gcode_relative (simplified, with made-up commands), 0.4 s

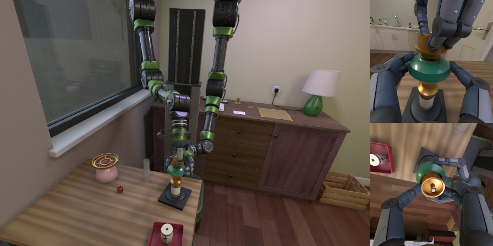R 553 85 972, -7 -2 -100, -95 -29 7, 35, tips 0 -25 144, 12 27 146, -12 27 146. L 547 82 920, 98 -19 0, -19 -98 0, 68, tips 0 42 145, 12 -41 146, -12 -45 147. Base. Camera 1175 179 1420, -91 -11 -41, -14 99 6

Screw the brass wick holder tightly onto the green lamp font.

T1 G91 G1 X-1.7 Y-1.1 Z-0.4 A0.1 B0.2 C-39.5 S19.8
T1 M100 (middle) 0.0 -1.2 -1.1
T2 G91 G1 X0.0 Y0.0 Z0.0 A0.0 B0.0 C0.0 S53.8
